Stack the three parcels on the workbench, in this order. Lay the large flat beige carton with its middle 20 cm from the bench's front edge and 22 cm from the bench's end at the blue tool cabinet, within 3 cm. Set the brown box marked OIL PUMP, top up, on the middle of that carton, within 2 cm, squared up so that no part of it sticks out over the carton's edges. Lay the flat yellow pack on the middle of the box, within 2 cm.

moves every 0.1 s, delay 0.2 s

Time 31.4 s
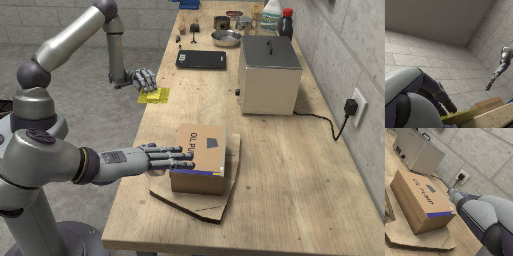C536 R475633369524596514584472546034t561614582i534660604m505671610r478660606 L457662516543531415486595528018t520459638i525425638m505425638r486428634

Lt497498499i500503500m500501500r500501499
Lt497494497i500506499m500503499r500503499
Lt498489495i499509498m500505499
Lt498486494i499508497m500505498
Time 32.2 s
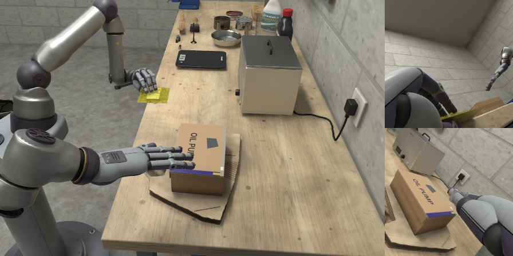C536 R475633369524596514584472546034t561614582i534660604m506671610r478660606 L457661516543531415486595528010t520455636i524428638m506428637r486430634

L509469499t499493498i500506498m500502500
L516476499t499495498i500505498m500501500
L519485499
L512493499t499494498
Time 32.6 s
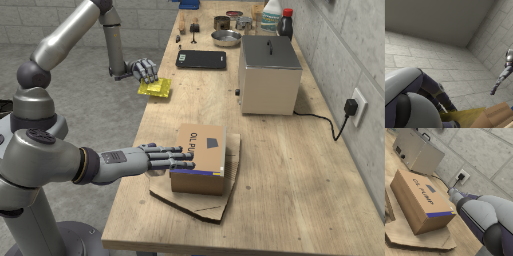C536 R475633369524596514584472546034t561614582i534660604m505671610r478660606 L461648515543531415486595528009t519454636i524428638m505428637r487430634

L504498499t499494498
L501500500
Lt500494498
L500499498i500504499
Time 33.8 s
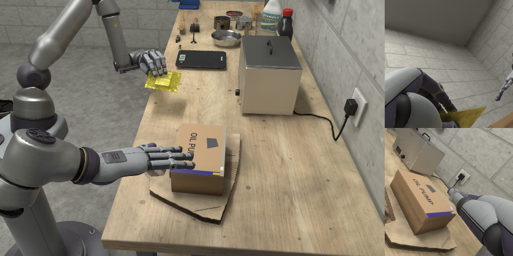C536 R475633369524596513584472546034t561614582i534660604m506671610r478660606 L470631490542534416486594530009t519454636i524428638m505428637r487430633

L511484452501501501500
L512488452501500500500
L512491450501500500500
L512495451501500501500
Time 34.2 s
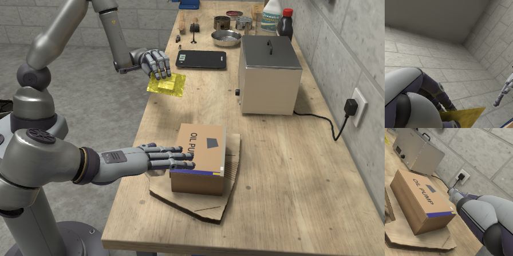C536 R475633369524596513584472546034t561614582i534660604m506671610r478660606 L475625469540536416485593532009t519454636i524429638m506429637r487431633

L513497450502500501500
L513499451
L512500450501501500500
L513500449501501500500
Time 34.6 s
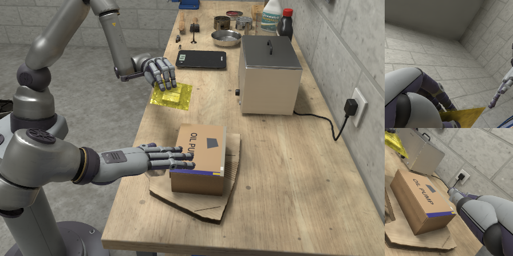C536 R475633369524596513584472546034t561614582i534660604m506671610r478660606 L480624448539538416484592535009t519454636i524429638m505429637r487431633

L513500450501500500500
L512500452501500500500
L511504457501500500500
L509510463501500500500
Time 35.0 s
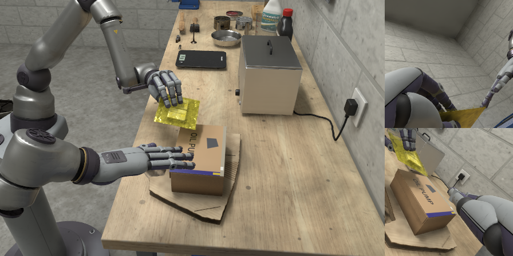C536 R475633369524596513584472546034t561614582i534660604m506671610r478660606 L485624429537540416484592536009t519454636i524429638m505429637r487431633

L506518475
L503523486t500494498i500506499
L501524494t500495499i500505499m500501500
L500523496t500496499
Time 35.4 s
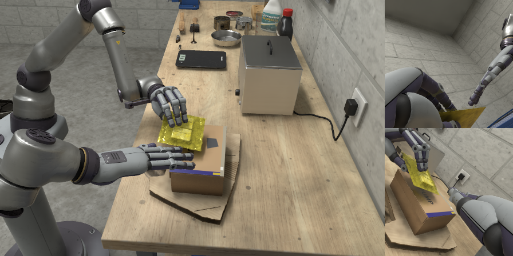C536 R475633369524596513584472546034t561614582i534660604m506671610r478660606 L487631417537540416484591537009t519454636i524428638m505429637r487431633

L500520498t500495498
L500516500t500495498i500504499
L501511500501500501500t500499500i500502500m500501500r500501500
Lt499503501i500501500m500501500r500499500
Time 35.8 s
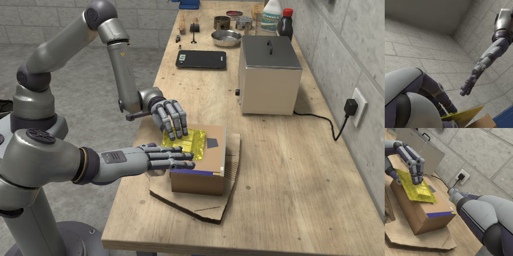C536 R475633369524596514584472546034t561614582i534660604m505671610r478660606 L487638416538539416485592536008t520452636i524427638m505428637r487431633

Lt499505501i500501499m500500499r500499500
Lt499506501i500500499m500499499r500498500
L501507499t499508501i500500499m500499499r500498500
Lt498514502i500497500m500495500r500495500
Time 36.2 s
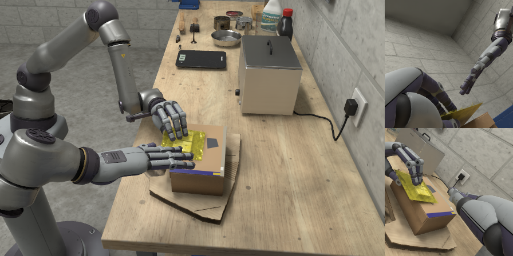C536 R475633369524596514584472546034t561614582i534660604m506671610r478660606 L487638416538539416485592536010t521451635i525423638m505425637r486428633

Lt496527502i501494500m500491500r499492500
Lt495530502i501493500m500491500r499492500
Lt495523500i500498500m500497501r500496500
Lt497509500i500502500m500502501r500501500
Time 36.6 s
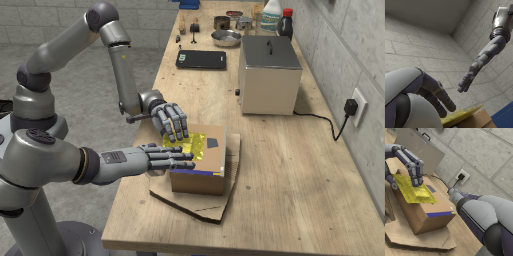C536 R475633369524596514584472546034t561614582i534660604m506671610r478660606 L487640416537541417484591537044t517477637i525417638m505416637r486420633

Lt500496500i500505500m500505500r500504500
Lt501491501i500505500m500505500
Lt501492500m500504500
Lm500503500
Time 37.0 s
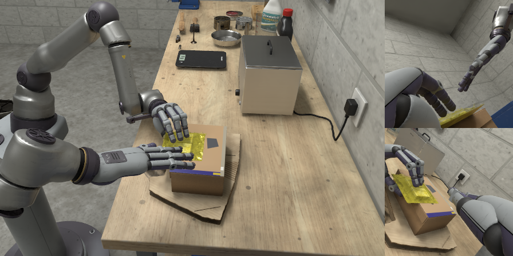C536 R475633369524596514584472546034t561614582i534660604m506671610r478660606 L487640416537541417484591537038t516476637i525422638m505421638r486423633

R500500502 L498500502t500502500i500497500m500498500r500496500
R500502511501500499500 L492500509
R499504522502499499500 L484500518m500497500
R498507535503498498500 L480498526t500506500i500495500m500495500r500495500
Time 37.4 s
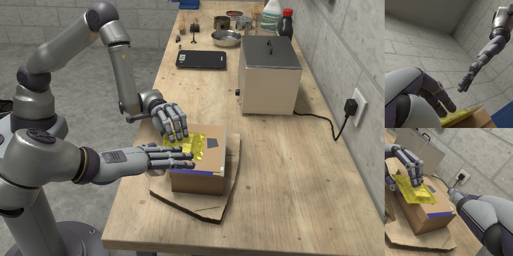C536 R475634372525596515584471546034t561614582i534660604m506671610r478660606 L485640419537541417484591537040t517476637i525420638m506420638r486420633

R498507542503499498500 L480497531t500502500i500498500m500498500r500498500
R497507545 L483494540t500507500i501494500m500493500r499493500
R497507546500499499500 L486492547t500502500i500499500m500498500r500498500
R497509543498500499500 L487491549t500507500i501494500m500493500r499493500
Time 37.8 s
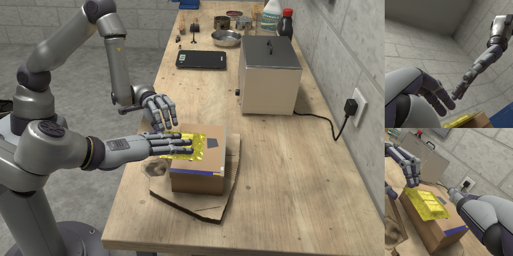C536 R474637388526595518583468546034t561614582i534660604m505671610r478660606 L478639432538541417484591537047t516480637i525417638m505417638r485416633

R497513539497501500500 L487492550t500502500i500499500m500499500r500499500
R496515525497501502500 L487491548t500507500i501493500m500494500r499494500
R497517514498501503500 L488491548t500501500i500498500m500499500r500499500
R499510505499501502500 L490493539t500506500i501493500m500494500r499494500
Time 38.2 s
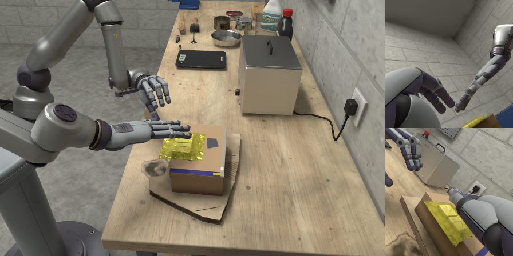C536 R473643404525596514584471546034t561614582i534660604m506671610r478660606 L471634456538540417484591537060t516487637i526411638m505410638r485410633

R500503502 L493496528t500509500i501491500m500491500r499491500
L496497515i501492500
L499499505
R500500499
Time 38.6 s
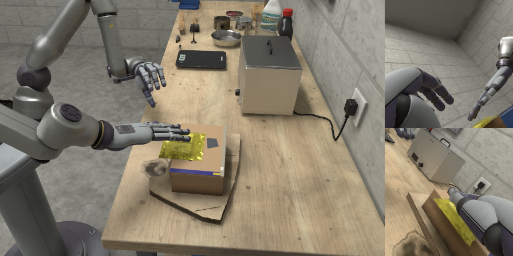C536 R473645405524596513584473546034t561614582i534660604m506671610r478660606 L469632466537541417484591537077t516495637i527402638m506402638r484401633

hold
R500501500
R502508501
R504514501
R501515499499500502500
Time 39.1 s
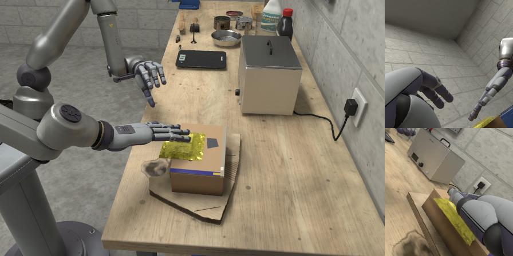C536 R473646405524596513584472546034t561614582i534660604m505671610r478660606 L469632466537541416484591537078t516496637i527402638m505401638r484401633

R498512497498500503500
R505508497498501503500
R514506498m500499501
R520505498i500499500
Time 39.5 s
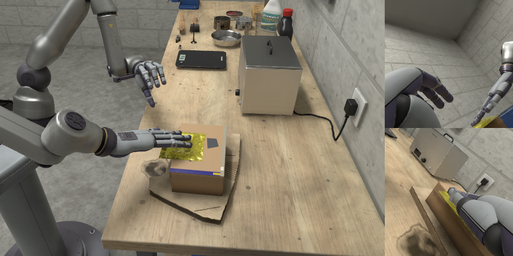C536 R474650404522597512585475546036t561614582i534661603m506673607r478662604 L468632466537540416484591537078t516496637i527402638m506401638r484401633

R522505499m500498502
R519506499r500498503
R515506498m500497503
R509505499499501502500i500499501m500495506r500497504
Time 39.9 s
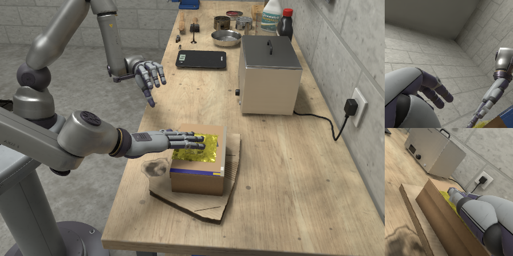C536 R484650403523597512585475546036t561614582i534661603m505673606r478662604 L468632466537541417484591537078t516496637i527402638m505401638r484401633

Rm500496505
Ri500498501m500493508
Ri500497503m500495505r500497504
R498504500i500496504m500495506
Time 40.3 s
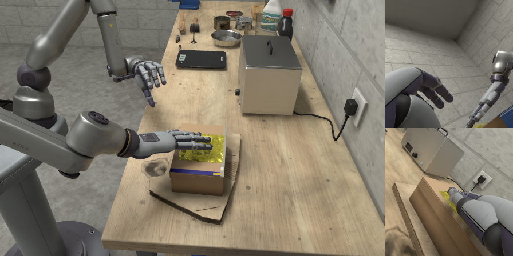C536 R486650403523597511585474546035t561614582i534660603m505672608r478661605 L469632466537540416484591537078t516496637i527402638m506401638r484401633

R499495500500500501500m500497504
R498484498500500500500m500496505r500496504
R493476490i500499502m500496506r500499500
R487473479m500500501r500501498
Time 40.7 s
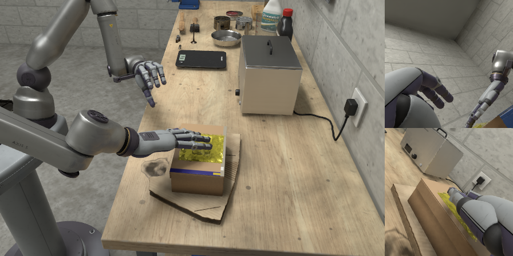C536 R485645403524596511585474546031t561614582i533657607m505668612r478658609 L469632466537540416484591537078t516496637i527402638m506401638r484401633

R481475469i500501500m500502498r500503497
R477476464i500502498
R476477461
R476478460
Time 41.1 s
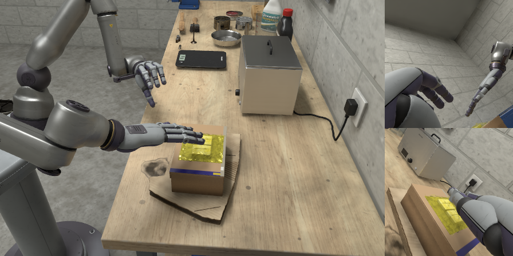C536 R477634389524596511585474546033t561614582i533658606m505670611r478661606 L469632466537540416484591537078t516496637i527402638m505401638r484401633

R476479461r500501499
R477479463
R481482469
R487487477
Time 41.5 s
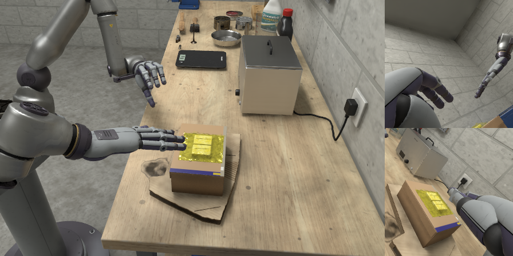C536 R468626374524596511585474546033t561614582i533659605m505670611r478661605 L469632466537540416484591537078t516496637i527402638m505401638r484401633

R493494489
hold
hold
hold
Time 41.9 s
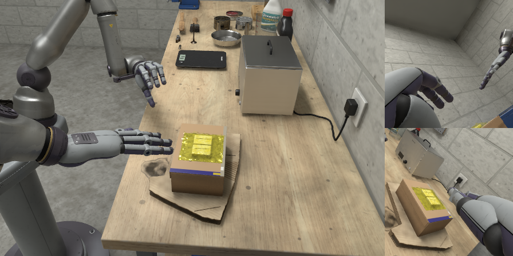C536 R464622368524597511585474546033t561614582i533659605m506670611r478661605 L469632466537541416484591537078t516496637i527402638m505401638r484401633

hold
hold
hold
hold
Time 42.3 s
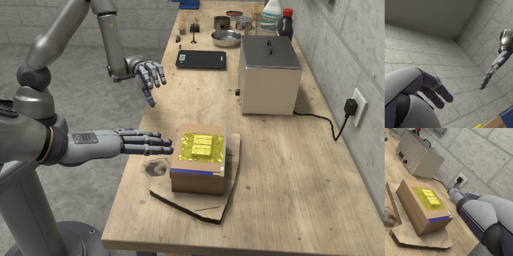C536 R464622368523597511585474546033t561614582i533659605m505670611r478661605 L469632466537541416484591537078t516496637i527402638m505401638r484401633

hold
hold
hold
hold
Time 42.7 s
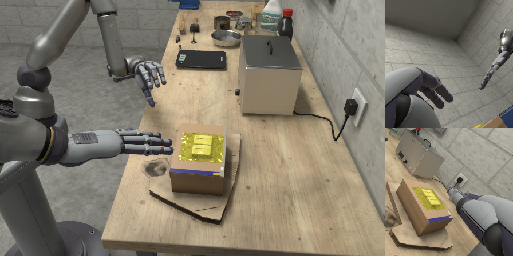C536 R464622368523597511585474546033t561614582i533659605m506670611r478661605 L469632466537541416484591537078t516496637i527402638m505401638r484401633

done
